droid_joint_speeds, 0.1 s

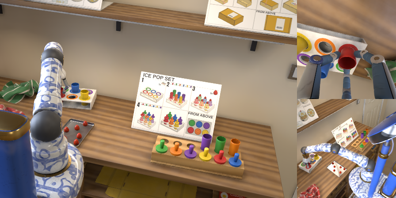R joints -22 62 7 49 -11 61 -54, 667 268 88, 15 1 -99, 12 99 3, 39, tips 0 -25 146, 25 15 146, -24 14 146. Torso joints 582. Base. Camera -800 -525 957, 86 17 -48, 23 -97 8

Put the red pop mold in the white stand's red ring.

[0.00, 0.02, 0.00, -0.04, 0.00, 0.02, -0.01, 0.71, 0.000, -0.018, 0.003, 0.013, 0.008, 0.002, -0.013, 0.006, 0.002, 0.000, 0.000, 0.000, 0.00]
